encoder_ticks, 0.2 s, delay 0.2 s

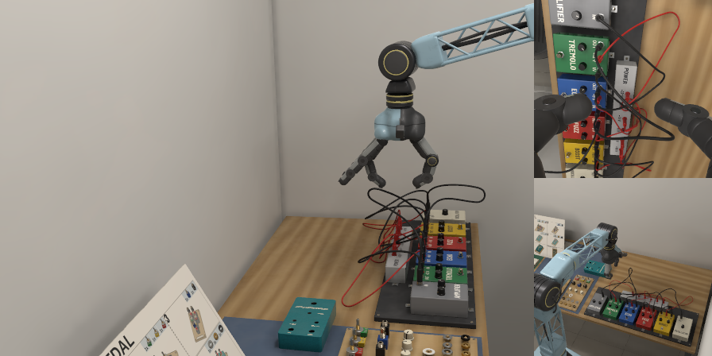R joints 10 5 12 101 0 75 -9, 598 16 276, 0 1 -100, 98 20 0, 59, tips 0 -42 166, 30 125 157, 0 41 169, -30 123 159. Torso joints 320. Base. Camera 241 1500 722, 41 -87 -27, -91 -41 -5
2158,2101,2184,3195,2043,2898,1946,59,0,-42,166,30,125,157,0,41,169,-30,123,159,320,0,0,2048

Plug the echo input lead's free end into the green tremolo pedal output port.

2145,2195,2144,3061,2029,2928,2253,90,0,-59,176,30,125,157,0,58,178,-30,125,157,320,0,0,2048
